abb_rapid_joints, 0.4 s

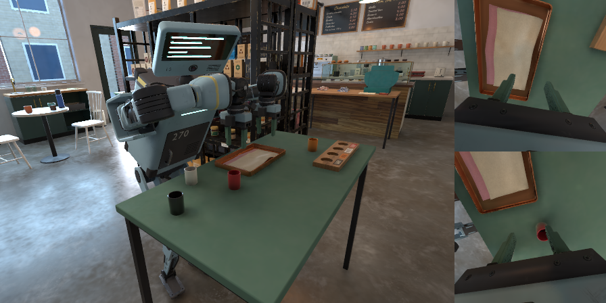R joints 135 21 -88 107 106 -93 -5, 431 -43 152, 0 -1 -100, 100 2 0, 60. L joints 133 40 -86 115 104 -97 -14, 441 159 153, 0 1 -100, 100 0 0, 60. Torso joints 371. Base. Camera 963 -725 437, -61 72 -34, 77 64 -3
T_ROB_R: MoveAbsJ [135.1,21.4,-88.5,106.7,105.6,-93.1,-5.4], vmax, fine, tool0;
T_ROB_R: g_MoveTo 60.2;
T_ROB_L: MoveAbsJ [133.2,40.3,-86.4,114.6,104.4,-97.1,-14.3], vmax, fine, tool0;
T_ROB_L: g_MoveTo 60.3;
Set_torso [370.8];
Set_base [0.0,0.0,0.0];

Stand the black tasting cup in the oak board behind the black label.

T_ROB_R: MoveAbsJ [135.1,21.5,-88.4,106.9,105.6,-93.1,-5.4], vmax, fine, tool0;
T_ROB_L: MoveAbsJ [133.2,40.2,-86.4,114.7,104.4,-97.1,-14.2], vmax, fine, tool0;
Set_base [-8.5,-9.1,-7.6];
